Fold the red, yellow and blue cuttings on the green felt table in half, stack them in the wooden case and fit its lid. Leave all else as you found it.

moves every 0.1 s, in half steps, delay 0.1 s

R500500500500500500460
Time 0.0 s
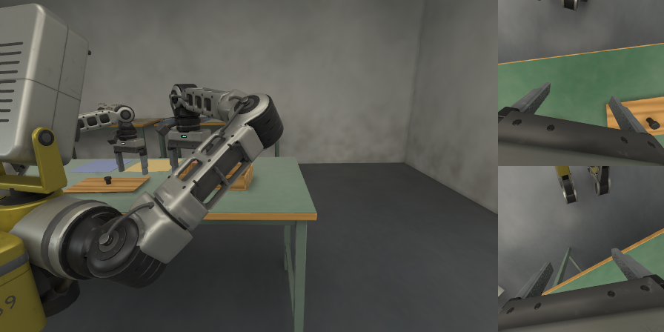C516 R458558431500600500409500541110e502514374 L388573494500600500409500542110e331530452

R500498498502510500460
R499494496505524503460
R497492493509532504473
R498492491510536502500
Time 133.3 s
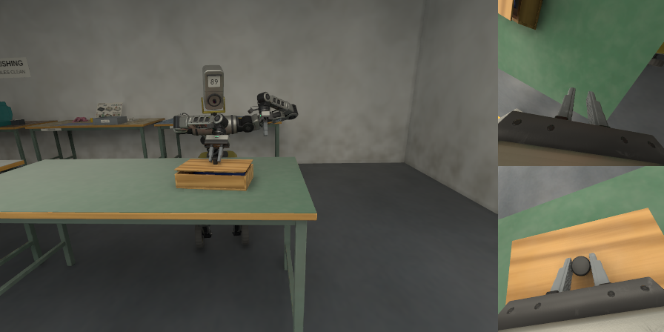C516 R458580550488576436402500519031e406543627 L524566635503596471493529595023e570539699

R500508502
R500510502
R500510500
R500510500
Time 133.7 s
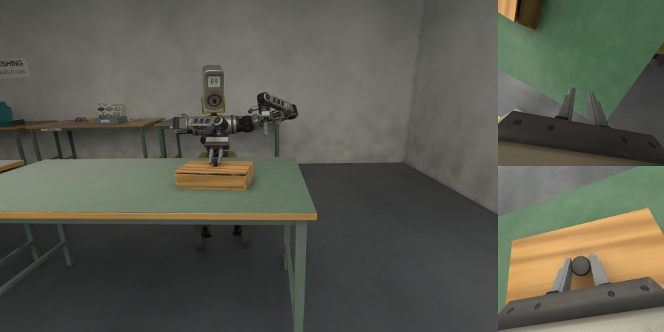C516 R458583551488576436402500519031e405544626 L524566635503596471493529595023e570539699

R500508500
R501508502
R501508502
hold
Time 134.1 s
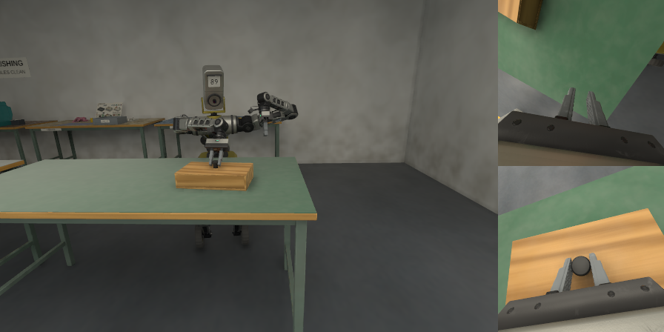C516 R458584550488576436402500519031e405545626 L524566635503596471493529595023e570539699

hold
R500498500500500500500
hold
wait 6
R500500500500500500529
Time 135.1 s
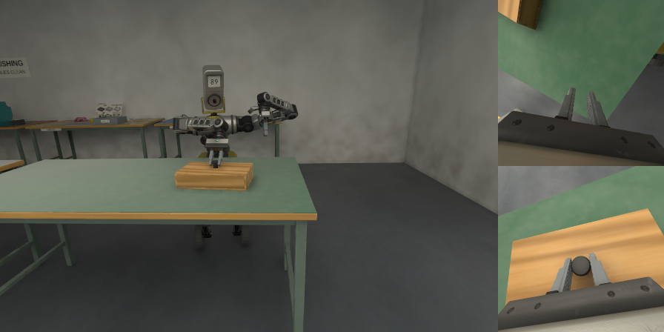C516 R458584550488576436402500519031e405545626 L524566635503596471493529595023e570539699

hold
hold
hold
R500500502
R503482523502500499500
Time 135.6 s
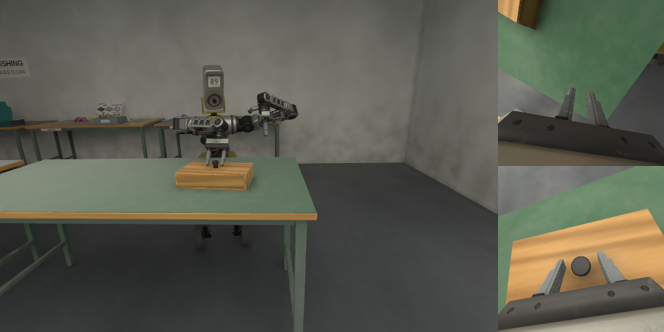C516 R458584550488576436402500519060e405545626 L524566635503596471493529595023e570539699

R508454553
R507440576502502500500
R500442586
R495446591
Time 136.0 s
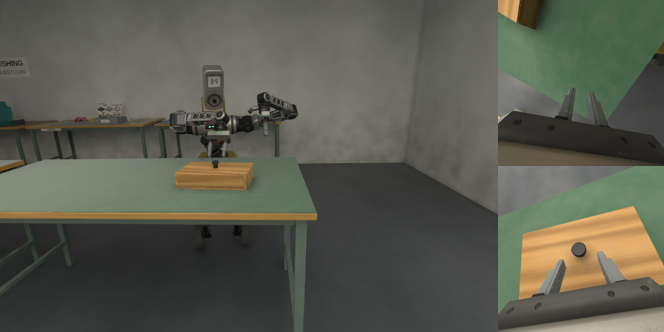C516 R460575562488576437402500519060e401539626 L524566635503596471493529595023e570539699

R494448597
R494452595
R493456591
R492464576e486462515
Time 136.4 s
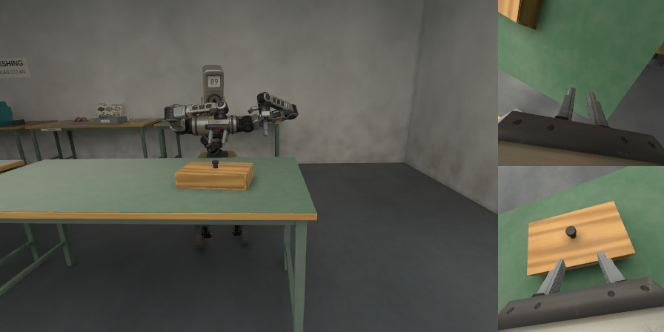C516 R458563585488576436402500519060e394529629 L524566635503596471493529595023e570539699

R494472560e490458518
R498482536e494468515
R499494514
R500500502
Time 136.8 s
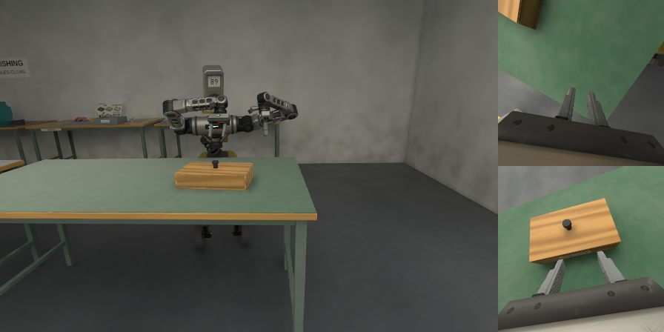C516 R457559593488576437402500519060e392523631 L524566635503596471493529595023e570539699

hold
hold
hold
hold
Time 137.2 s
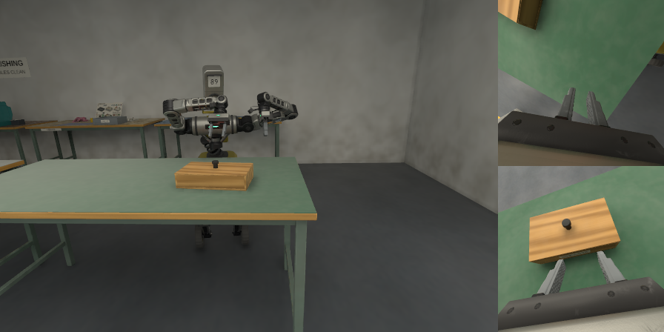C516 R457559593487577437402500519060e392523631 L524566635503596471493529595023e570539699

hold
hold
hold
hold
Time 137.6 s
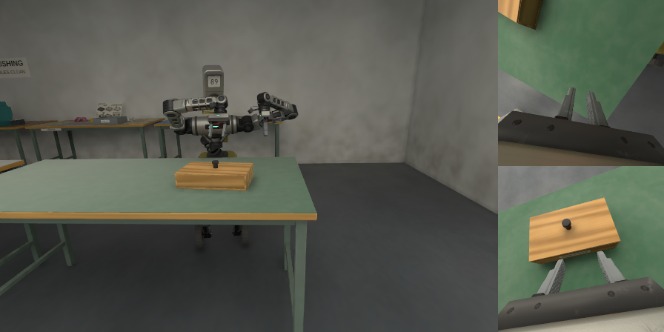C516 R457559593487577437402500519060e392523631 L524566635503596471493529595023e570539699

done
